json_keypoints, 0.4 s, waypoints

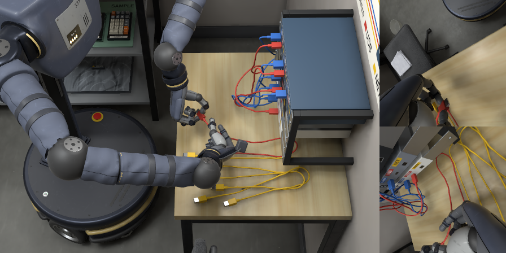R 558 -54 121, -60 79 -11, 51 27 -82, 12, tips 15 28 125, 16 66 125, 6 43 75, -10 40 66, -22 39 60. L 503 -20 81, 77 20 -60, 39 59 70, 4, tips 18 -33 106, 18 -60 108, 6 -45 63, -10 -43 56, -22 -42 51. Camera 886 -827 1394, -26 49 -84, 90 43 -3
{"right": {"points": [630.2, -149.7, 134.4, 550.4, -58.7, 133.8, 566.5, -50.3, 107.9], "thumb": [15.2, 28.1, 124.6], "index": [15.5, 66.0, 125.5], "middle": [6.1, 43.4, 74.6], "ring": [-9.9, 39.9, 65.9], "little": [-21.7, 38.7, 59.8]}, "left": {"points": [410.7, -44.3, 153.6, 508.2, -13.1, 89.9, 498.6, -27.5, 72.8], "thumb": [17.9, -33.4, 105.9], "index": [18.0, -60.3, 107.9], "middle": [6.5, -45.1, 62.6], "ring": [-10.1, -43.3, 55.7], "little": [-22.0, -41.9, 50.8]}}

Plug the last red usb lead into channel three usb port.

{"right": {"points": [633.4, -122.8, 144.1, 535.7, -53.6, 126.3, 553.5, -41.9, 102.6], "thumb": [15.0, 28.2, 124.6], "index": [15.4, 66.1, 125.5], "middle": [6.1, 43.4, 74.7], "ring": [-10.7, 40.0, 66.2], "little": [-21.1, 39.1, 59.1]}, "left": {"points": [405.0, -20.6, 157.9, 510.9, -9.1, 101.6, 501.5, -17.2, 85.9], "thumb": [18.1, -38.8, 103.8], "index": [19.1, -54.7, 104.9], "middle": [6.5, -44.4, 63.3], "ring": [-10.0, -42.8, 55.7], "little": [-21.4, -41.1, 51.1]}}
